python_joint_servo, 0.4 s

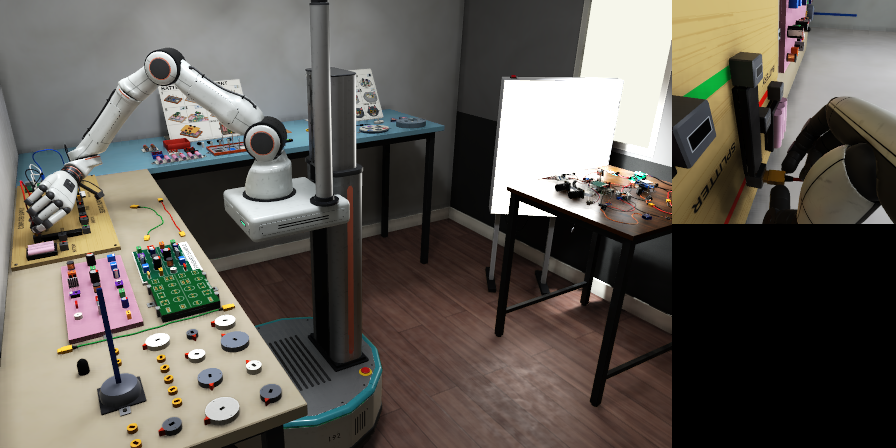R joints 31 46 92 -76 -80 4, 750 -131 903, 83 14 -55, -11 99 9, 7, tips 25 46 155, 25 86 156, 9 62 105, -14 57 93, -31 56 84. Torso joints 529. Base. Camera 606 1561 1516, -41 -82 -39, -89 45 -2
arm.servo_j([0.535, 0.809, 1.603, -1.332, -1.390, 0.062])
arm.gripper.move(0.007)
arm.move_thumb(0.025, 0.046, 0.155)
arm.move_index(0.025, 0.086, 0.156)
arm.move_middle(0.009, 0.062, 0.105)
arm.move_ring(-0.014, 0.057, 0.093)
arm.move_little(-0.031, 0.056, 0.084)
torso.move(0.529)
base.move(0.000, 0.000, 0.000)

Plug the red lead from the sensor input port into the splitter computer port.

arm.servo_j([0.526, 0.794, 1.578, -1.394, -1.379, 0.151])
arm.gripper.move(0.000)
arm.move_thumb(0.024, 0.053, 0.155)
arm.move_index(0.026, 0.077, 0.157)
arm.move_middle(0.008, 0.062, 0.106)
arm.move_ring(-0.014, 0.058, 0.093)
arm.move_little(-0.030, 0.056, 0.083)
